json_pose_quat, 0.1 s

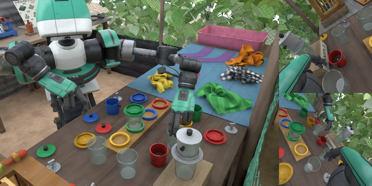R 562 -83 224, 0 0 -100, 51 86 0, 81, tips 15 -1 125, 24 95 126, 6 96 126, -10 40 66, -21 39 59. L 667 266 114, 0 0 -100, -71 70 0, 84, tips 15 3 125, 24 -96 125, 6 -96 125, -10 -40 66, -22 -39 59. Base. Camera 1230 -140 649, -78 36 -51, 42 91 -1
{"right": {"position": [0.562, -0.083, 0.224], "rotation": [0.002, -0.263, -0.965, -0.001], "gripper": 0.081, "thumb": [0.015, -0.001, 0.125], "index": [0.024, 0.095, 0.126], "middle": [0.006, 0.096, 0.126], "ring": [-0.010, 0.040, 0.066], "little": [-0.021, 0.039, 0.059]}, "left": {"position": [0.667, 0.266, 0.114], "rotation": [0.000, -0.385, 0.923, -0.001], "gripper": 0.084, "thumb": [0.015, 0.003, 0.125], "index": [0.024, -0.096, 0.125], "middle": [0.006, -0.096, 0.125], "ring": [-0.010, -0.040, 0.066], "little": [-0.022, -0.039, 0.059]}, "base": [0.000, 0.000, 0.000]}

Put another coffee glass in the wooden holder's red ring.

{"right": {"position": [0.563, -0.083, 0.224], "gripper": 0.082, "thumb": [0.015, -0.002, 0.125], "index": [0.024, 0.095, 0.125], "ring": [-0.010, 0.040, 0.065]}, "left": {"position": [0.668, 0.266, 0.113], "rotation": [0.002, -0.384, 0.923, -0.001], "thumb": [0.015, 0.002, 0.125], "index": [0.024, -0.097, 0.125], "middle": [0.006, -0.097, 0.125], "ring": [-0.010, -0.041, 0.066], "little": [-0.021, -0.039, 0.059]}}
